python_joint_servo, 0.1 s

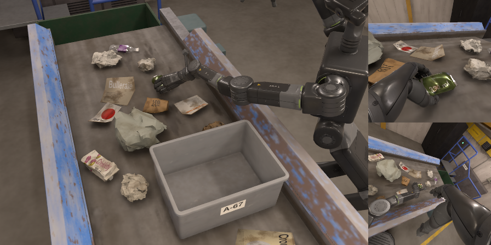R joints 145 -1 -72 62 -85 113 -113, 364 66 535, 0 0 -100, 100 0 0, 96, tips 15 -12 123, 21 106 124, 4 106 125, -13 107 122, -28 104 102. L joints 80 0 -92 33 30 -48 123, 778 61 23, 52 -33 -78, -64 -77 -10, 59, tips 16 -12 125, 21 -86 125, 4 -86 125, -12 -86 121, -28 -83 109. Torso joints 273. Camera 122 1269 1085, 29 -65 -70, -91 -41 -1
right.servo_j([2.523, -0.023, -1.249, 1.084, -1.486, 1.966, -1.980])
right.gripper.move(0.096)
right.move_thumb(0.015, -0.012, 0.123)
right.move_index(0.021, 0.106, 0.124)
right.move_middle(0.004, 0.106, 0.125)
right.move_ring(-0.013, 0.107, 0.122)
right.move_little(-0.028, 0.104, 0.102)
left.servo_j([1.395, -0.001, -1.612, 0.579, 0.523, -0.846, 2.148])
left.gripper.move(0.059)
left.move_thumb(0.016, -0.012, 0.125)
left.move_index(0.021, -0.086, 0.125)
left.move_middle(0.004, -0.086, 0.125)
left.move_ring(-0.012, -0.086, 0.121)
left.move_little(-0.028, -0.083, 0.109)
torso.move(0.273)

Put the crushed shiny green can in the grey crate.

left.servo_j([1.402, 0.005, -1.606, 0.592, 0.530, -0.855, 2.141])
left.gripper.move(0.044)
left.move_thumb(0.016, -0.032, 0.122)
left.move_index(0.021, -0.073, 0.125)
left.move_middle(0.004, -0.078, 0.124)
left.move_ring(-0.013, -0.082, 0.121)
